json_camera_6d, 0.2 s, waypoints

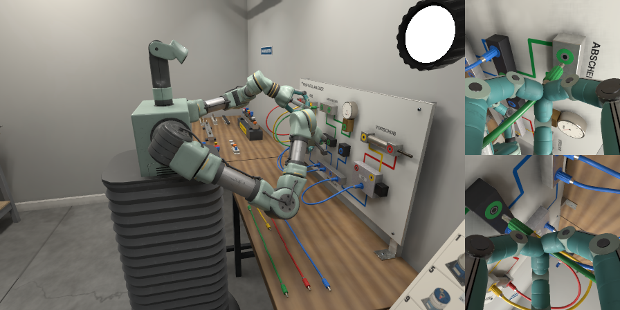R 328 -46 1092, 41 26 88, -91 17 37, 0, tips 0 -6 134, 8 1 136, -7 2 136. L 316 -195 1117, 90 42 13, 39 -90 21, 0, tips 0 9 133, 9 -3 132, -6 -3 132. Base. Camera 610, -4 -93 -35
{"right": {"position": [0.328, -0.046, 1.092], "rotation": [0.049, 0.951, -0.307, -0.912, 0.168, 0.374], "gripper": 0.000, "thumb": [0.000, -0.006, 0.134], "index": [0.008, 0.001, 0.136], "middle": [-0.007, 0.002, 0.136]}, "left": {"position": [0.316, -0.195, 1.117], "rotation": [-0.202, 0.138, 0.970, 0.390, -0.897, 0.208], "gripper": 0.000, "thumb": [0.000, 0.009, 0.133], "index": [0.009, -0.003, 0.132], "middle": [-0.006, -0.003, 0.132]}, "base": [0.000, 0.000, 0.000]}

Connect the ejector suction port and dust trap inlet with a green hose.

{"right": {"position": [0.337, -0.047, 1.088], "rotation": [0.047, 0.950, -0.309, -0.912, 0.166, 0.375], "gripper": 0.032, "thumb": [0.000, 0.016, 0.113], "index": [-0.024, -0.013, 0.099], "middle": [0.024, -0.014, 0.099]}, "left": {"position": [0.324, -0.197, 1.123], "rotation": [-0.206, 0.137, 0.969, 0.390, -0.897, 0.210], "gripper": 0.019, "thumb": [0.000, -0.011, 0.114], "index": [-0.019, 0.011, 0.104], "middle": [0.017, 0.010, 0.104]}, "base": [0.000, 0.000, 0.000]}
